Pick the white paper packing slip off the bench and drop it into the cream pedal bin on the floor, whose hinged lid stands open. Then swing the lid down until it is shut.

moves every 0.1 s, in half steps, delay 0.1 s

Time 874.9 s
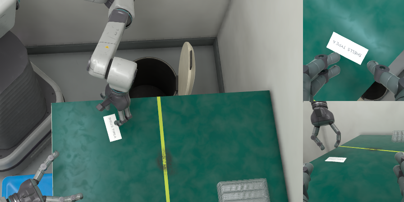C569 R456878333585507552552503414126t500425646i512574647m488574647e315891331 L490886385490598484437506577043t500531645i512471646m488471646e495865484

L489514488520516484500e521462456
L492516490511510490500e512476474
L492520490e506488487
L493524493e505490496
L495526497e503496499
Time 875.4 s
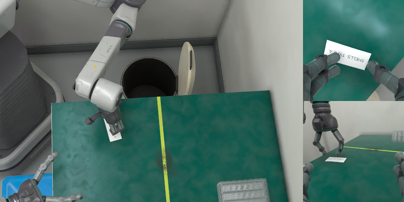C569 R456878333585507552552503414126t500425646i512574647m488574647e315890331 L488892381501600500448501585043t500531645i512471646m488471646e500856475

L497526498
L497522501
L497512501
hold
hold
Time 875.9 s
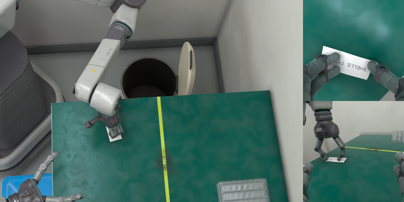C569 R456878333585507552552503414126t500425646i512574647m488574647e315891331 L487897381501600499448501585043t500531645i512471646m488471646e500856475

Lt500498500i500502500m500502500
Lt500496500i500504500m500504500
hold
Li500504500m500504500
Lt500495500i500504500m500504500
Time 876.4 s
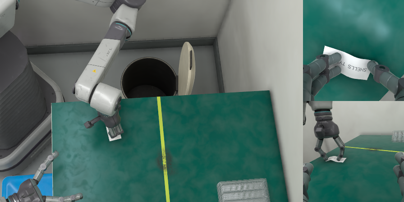C569 R456878333585507552552503414126t500425646i512574647m488574647e315891331 L487897381500600499448501585040t500530645i512473646m488473646e500856475

Li500504500m500504500
Li500504500m500504500
Lt500495500i500504500m500504500
Li500504500m500504500
Li500504500m500504500
